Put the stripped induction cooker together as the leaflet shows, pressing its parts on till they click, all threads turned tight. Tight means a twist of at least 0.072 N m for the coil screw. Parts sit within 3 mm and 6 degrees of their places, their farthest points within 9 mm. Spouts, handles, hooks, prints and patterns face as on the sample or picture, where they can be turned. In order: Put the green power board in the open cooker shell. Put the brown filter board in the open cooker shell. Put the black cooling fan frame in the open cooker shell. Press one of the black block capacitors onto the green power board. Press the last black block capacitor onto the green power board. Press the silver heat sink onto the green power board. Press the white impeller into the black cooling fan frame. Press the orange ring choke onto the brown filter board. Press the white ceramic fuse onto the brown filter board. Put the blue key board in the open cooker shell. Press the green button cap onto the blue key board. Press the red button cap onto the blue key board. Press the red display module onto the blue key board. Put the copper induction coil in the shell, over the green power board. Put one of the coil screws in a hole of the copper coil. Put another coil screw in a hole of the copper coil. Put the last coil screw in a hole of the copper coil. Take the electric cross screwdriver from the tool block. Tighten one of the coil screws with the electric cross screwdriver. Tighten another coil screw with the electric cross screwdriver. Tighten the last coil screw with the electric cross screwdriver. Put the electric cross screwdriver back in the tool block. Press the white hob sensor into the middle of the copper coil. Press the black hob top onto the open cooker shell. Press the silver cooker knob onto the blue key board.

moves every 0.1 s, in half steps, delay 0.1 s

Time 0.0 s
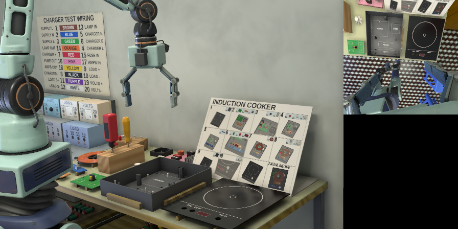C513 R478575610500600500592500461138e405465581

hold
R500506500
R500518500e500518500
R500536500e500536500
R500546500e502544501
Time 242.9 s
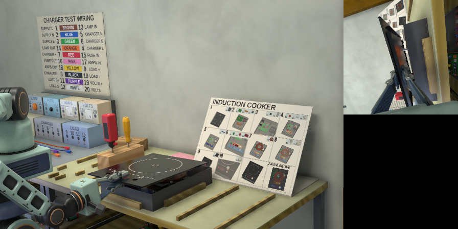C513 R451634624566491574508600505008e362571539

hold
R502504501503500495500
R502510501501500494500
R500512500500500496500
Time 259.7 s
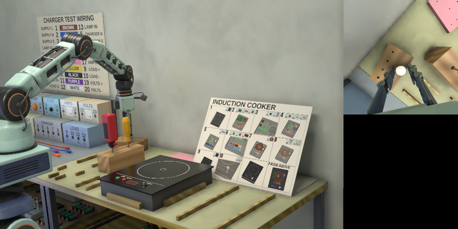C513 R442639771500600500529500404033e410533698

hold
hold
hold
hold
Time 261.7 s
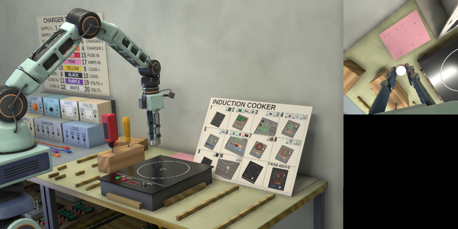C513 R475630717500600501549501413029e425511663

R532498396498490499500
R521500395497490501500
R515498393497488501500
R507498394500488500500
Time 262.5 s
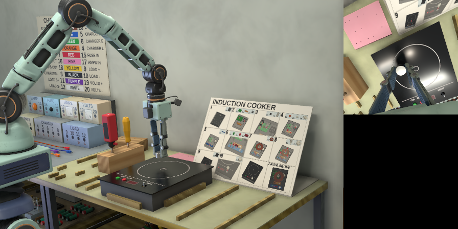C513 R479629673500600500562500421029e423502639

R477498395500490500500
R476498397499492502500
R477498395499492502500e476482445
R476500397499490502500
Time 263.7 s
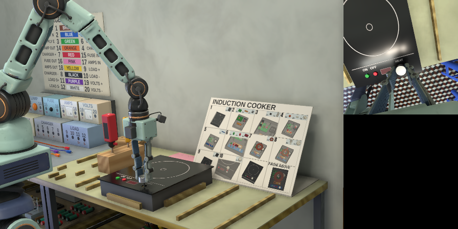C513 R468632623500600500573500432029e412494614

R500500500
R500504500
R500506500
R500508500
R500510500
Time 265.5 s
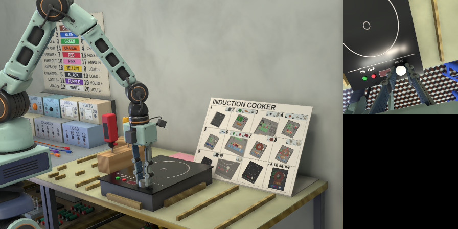C513 R468636623501600500573500432029e415496614

hold
hold
R500524500
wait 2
R500514500
R500504500
R500502500
R500502500500500500510
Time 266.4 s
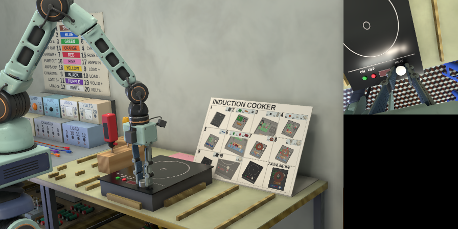C513 R468636623500600500573500432029e415496614

hold
hold
hold
hold
hold
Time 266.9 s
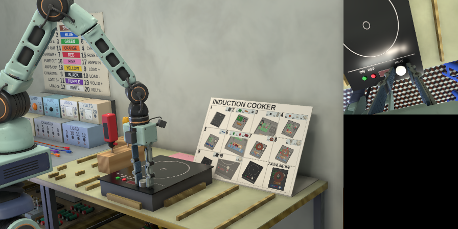C513 R468636623500600500573500432040e415496614

R500490500
R502476501
R506456506
R511442513500500500540
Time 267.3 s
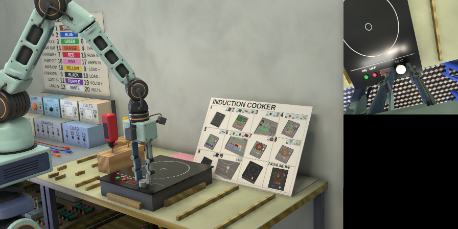C513 R468633624500600500573500432040e413495614

R523438525
R530448533
R527466529
R516480521
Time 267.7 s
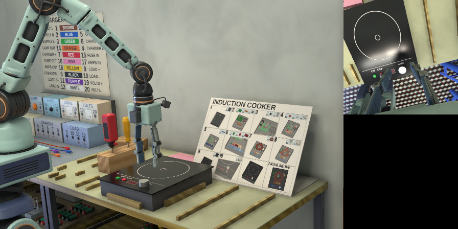C513 R473620629501600500573500432069e408492617

R507492508
hold
hold
R500500500
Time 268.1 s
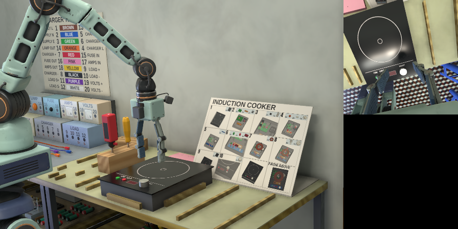C513 R474619631500600500573500432080e408491618

hold
hold
hold
hold
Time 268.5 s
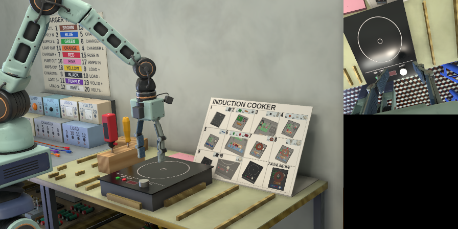C513 R474619631500600500573500432080e408491618

hold
hold
hold
hold
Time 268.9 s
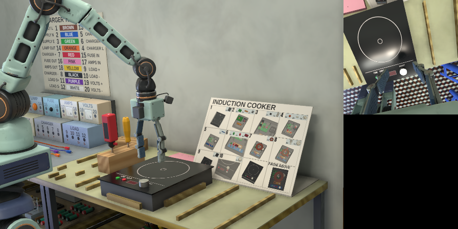C513 R474619631500600500573500432080e408491618

done
